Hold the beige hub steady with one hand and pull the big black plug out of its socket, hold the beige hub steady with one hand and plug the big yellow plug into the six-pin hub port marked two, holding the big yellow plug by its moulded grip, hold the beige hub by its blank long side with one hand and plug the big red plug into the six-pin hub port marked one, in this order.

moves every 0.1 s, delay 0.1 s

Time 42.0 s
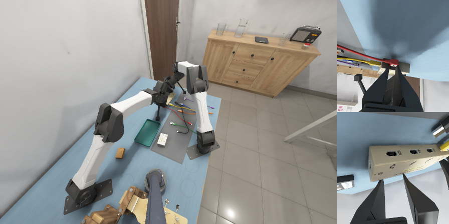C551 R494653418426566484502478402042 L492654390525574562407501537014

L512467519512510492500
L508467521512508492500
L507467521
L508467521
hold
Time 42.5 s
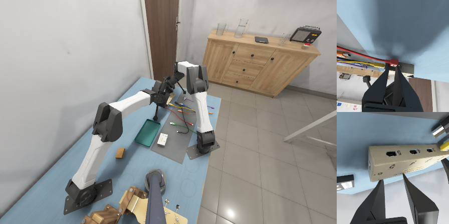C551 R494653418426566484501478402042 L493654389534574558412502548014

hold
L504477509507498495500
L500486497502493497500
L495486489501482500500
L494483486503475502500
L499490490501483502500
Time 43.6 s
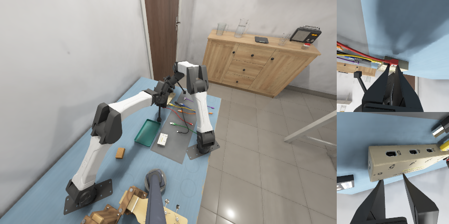C551 R494653418426566484501478402042 L492652387519574564404501528014

hold
hold
R538576476487497475500 L496510503498501501500
R539577479488497475500 L494512505
R539578481489497474500 L494512507498501502500
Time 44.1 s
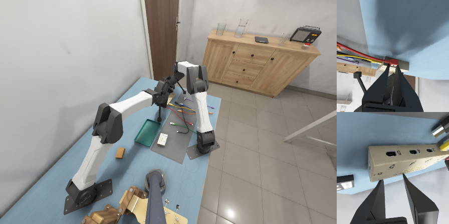C551 R495653419426566485501478402042 L491653388519574564404501528014

R540578483490497474500 L495509509
R540578482 L499502511501500499500
R539577481 L503496512504500497500
R538577479488496474500 L504497511
R538577478 L503500510
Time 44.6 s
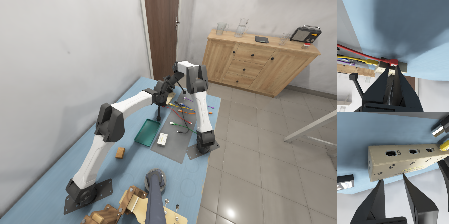C551 R494653419426566484501478402042 L491654391519574564404501528014

R538576477488497475500 L504500510503500498500
R537576475487497475500 L507498510504501497500
R535576473486496475500 L518486508507503494500
R537576473 L527474507509505491500
L525472509509508490500
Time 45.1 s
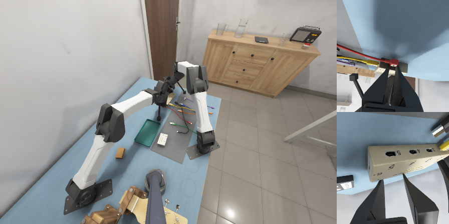C551 R494653418426566484502477403042 L492654390521574564404501529014

L520472512510511491500
L518471513511514492500
L516469514511514492500
L513469516511512492500
L511469517511509492500
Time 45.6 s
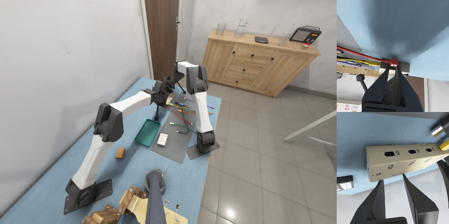C551 R494653418426566484502477403042 L492654391529573561409501542014

L511469518
hold
L512468517
hold
R536575472485497475500 L514467519512502492500
R535573465480499475500 L520461531516499490500
R537576452472499473500 L528446547524497486500
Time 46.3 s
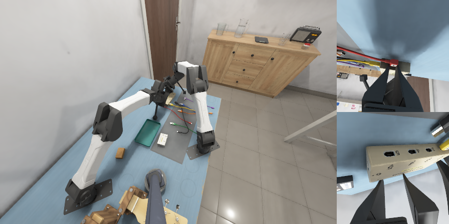C551 R494653418426565483502477403042 L492654391532573560411501546014

R554601420458494461500 L539403571541496475500
R572624389447488449500 L544360587557496466500
R575627385446486447500 L539352586558496466500
R570618396452486451500 L528360577553497472500
R500500502501500500500 L496500495498500502500
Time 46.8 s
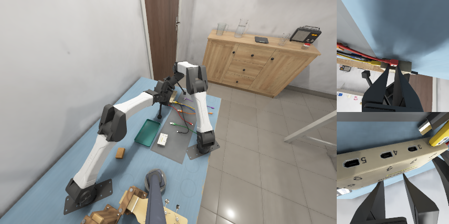C551 R495655414428566478499468405043 L500653397537565566411506545014

L493501491
R503505504
hold
hold
hold
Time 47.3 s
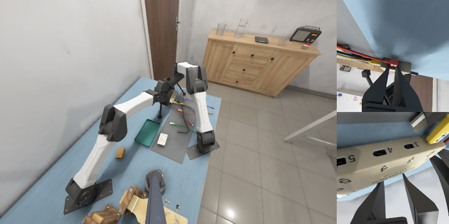C551 R493652415424562479500469405042 L499654395537568563411505546014

R507497497
R508487499499501495500
R516490513500505497500
R521498528503509499500
R528504538504511500500
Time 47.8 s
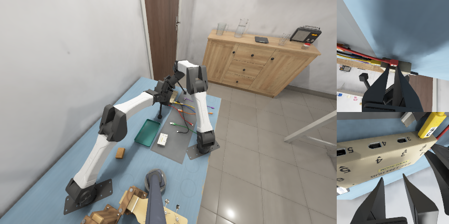C551 R495649417425563481497468405042 L499654395537568563411505546014

R528507536503511500500
R522513523501508499500
R514518508498504499500
R508518501497502499500
hold
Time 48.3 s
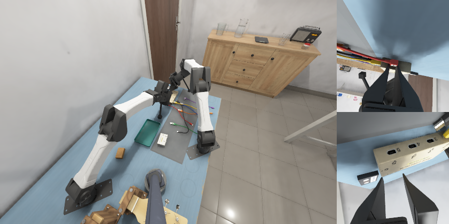C551 R504649428422562493486472405042 L499654395537568563411505546014

hold
R503513504498501500500
R501509509499501501500
R500507510501501501500
R500503507503501501500
R500504504503501501500
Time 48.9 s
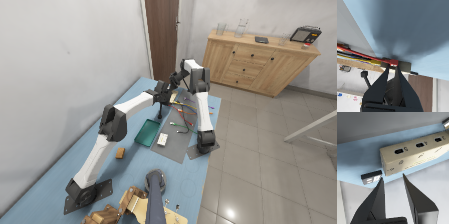C551 R504651430422562494486473405042 L499654395537568563411505546014

R500505500
R501504498501500499500
R502506494499500498500
R504511490496500496500
R505515487494500495500
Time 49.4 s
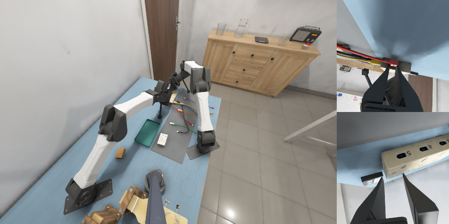C551 R503652429421560495486474404042 L499654395537568563411505546014

R506516489495500494500
hold
hold
R503514497497499495500
R502514499498499496500 L500496506503499498500
R501515492495499495500 L500492511505499498500
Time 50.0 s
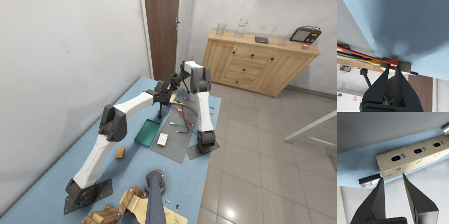C551 R503652428421561494486472405042 L499654395537568563411505546014

R500518482491499494500 L500487516507499497500
R499518479490501494500 L497482515509501497500
R498518477490502495500 L494478513510503498500
R497518473490502495500 L491478511509503498500
R497518469489501495500 L488478509508503499500
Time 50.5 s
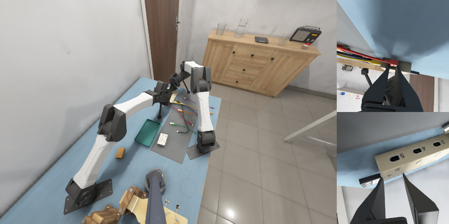C551 R503652428420560496484472405042 L499654395539566564413504548014

R497518466488501495500 L487478508507503499500
R498517465487502495500 L486477508507502500500
R499517463486502495500 L486477509507502500500
R500519461485501494500 L486477510
R504525462484500492500 L489474515509499498500
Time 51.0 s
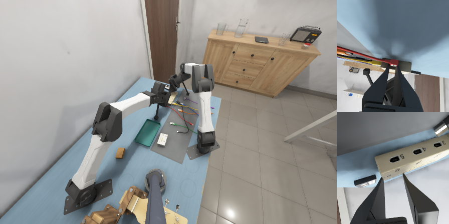C551 R501652424420560500480473406042 L496654392542567561416503555014

R508531464484500489500 L492471520511498497500
R509532465
hold
L494471521511497497500
hold
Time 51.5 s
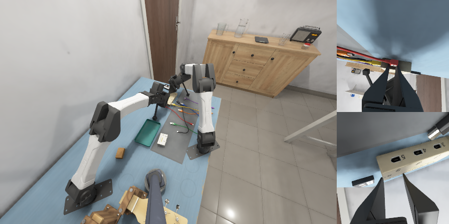C551 R502653423420560501479474406042 L495654391543567560417502556014

R507530468 L495473521510496497500
R503521482485499493500 L498483517507493499500
R500512495488499496500 L502493513503490500500
R499510501491499497500 L503495512503489501500
R499511499495499497500 L503494512503490500500
R502517490494499495500 L504494511503492499500
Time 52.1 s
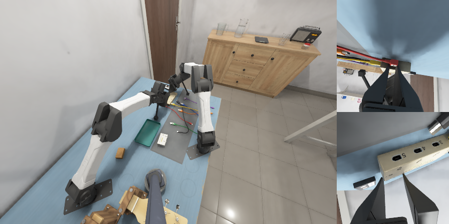C551 R501652425421561497480469407042 L495654392536569562413502548014

R505526482492500493500 L507492512504493498500
R508536474488499489500 L509487517508495497500
R512546467484499486500 L511483522511497495500
R512547466483499486500 L511482522
R512547467 L512482521
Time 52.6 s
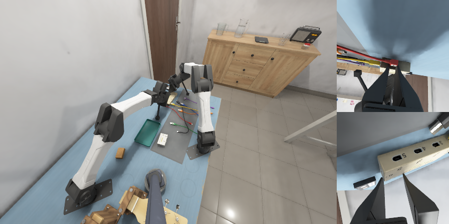C551 R501653424421561498479469407042 L494654392531571564410501543014

L511482521511499494500
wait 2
R512554449474497484500 L509462542520499490500
R513560433466497483500 L506444559528499487500
R513560431465497482500 L508440561530499486500
R513560431 L508440560
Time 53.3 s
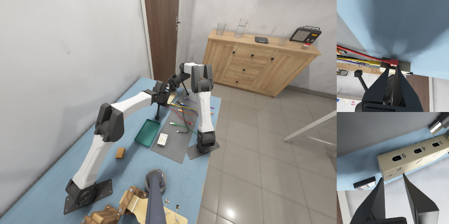C551 R501653424421561497478468408043 L494654393532570563411501545014

hold
R513560432
R513558437468497483500 L507444554527496487500
R514553456478498484500 L503464533517498493500
R515548477488499485500 L500484511507499498510
R515547481490499485500 L499488507505499499505
L499489507505499499500
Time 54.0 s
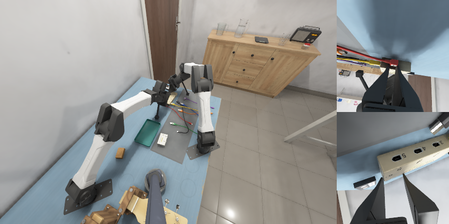C551 R501653425421561498478469407042 L494654393533571562411501547016

R515546479 L498489505
L496491501503499500500
R515546479 L494492500
L495491502502499501481
hold
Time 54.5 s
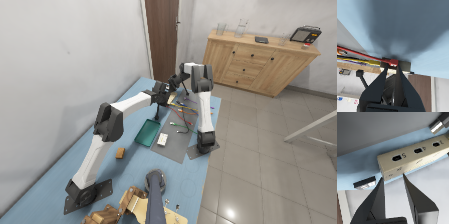C551 R501653425421561498478470407042 L494654393534570563411501546019

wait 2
R513553454476498484500 L501469531512496494500
R513561427462496481500 L506442560524494487500
R519572390443494474500 L511395586543491478500
R525581355427491467500 L511351606562487470500
R526582348424491466500 L507342606565486469500
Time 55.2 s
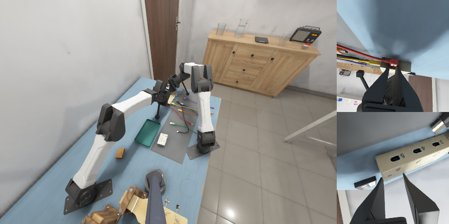C551 R501654424422562497478468408044 L495654395534570563411502546014

R524579354427491468500 L505347601562487470500
R498499497499499501500 L498500498499500500500
R498500496
hold
L500500507
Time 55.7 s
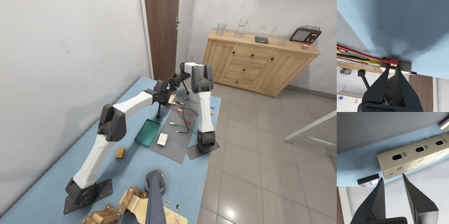C551 R501652427420561500479472406042 L496654394535570562412502547014

hold
hold
hold
R506512491494501495500 L502500509504499498500
R518539486491502486500 L497507499499499501500
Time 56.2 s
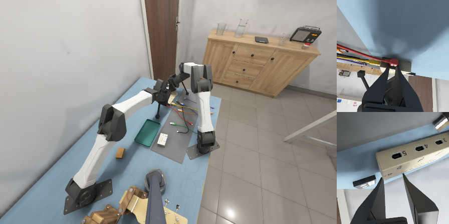C551 R501652426420561498480471407042 L496654393534572561412502547014

R531564482488503478500 L492513490494499503500
R532568481488502477500 L490513491494499504500
R528564481489501479500 L493511492495499503500
R518545484491500486500 L498501501500499500500
R509526488493500492500 L503493509505499497500
R508522489493500493500 L504491511506499497500
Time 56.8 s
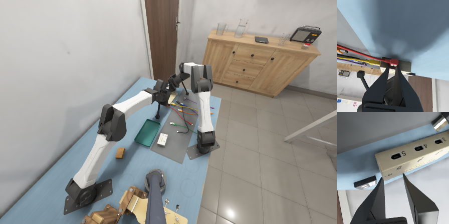C551 R501653426421562499478470407042 L496654393534572561412502547014

R508522489
R509522490494500493500
hold
hold
L503491511505499497512
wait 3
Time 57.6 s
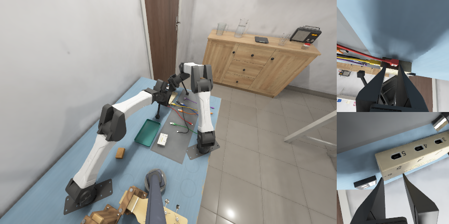C551 R501653426421561499478470407042 L496654393534572561412502547026

L503490510
R509522488493500493500 L502487506505498498500
R509521487492500493508 L499481502
R508516485489501494500 L496468497505498498500
R508506484488502495500 L494455490505499497513
R507485485494501498500 L489446480506499497500
R507466485500500500505 L481447468505499497523
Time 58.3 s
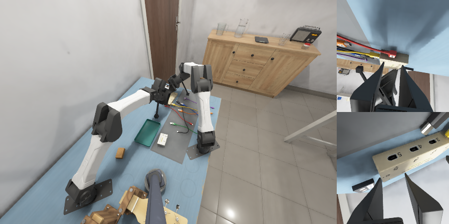C551 R502652423422562496477464410050 L494647390534570563411502546039

R510455479505499501500 L475454457
R514453472507500501505 L474465453501499499500
R517458462504500501500 L481480465
R517468459500501501500 L491492481
R511481469 L498500493499500501500
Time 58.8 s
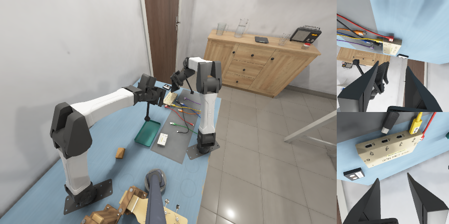C551 R507637411421562498477469408060 L484630374535567566411502546060

hold
R501497493
hold
L500499498
R501496497
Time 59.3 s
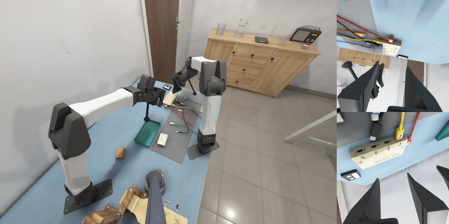C551 R509635406422562498476467409060 L483631374535567565411502546060

hold
hold
hold
hold
hold
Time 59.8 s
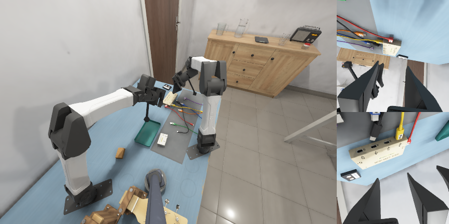C551 R509635406422562498476467409060 L483631374535567565411502546060

hold
hold
hold
hold
hold
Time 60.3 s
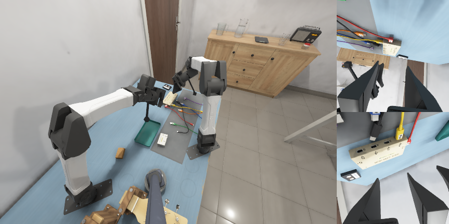C551 R509635406422562498476467409060 L483631374535567565411502546060

done
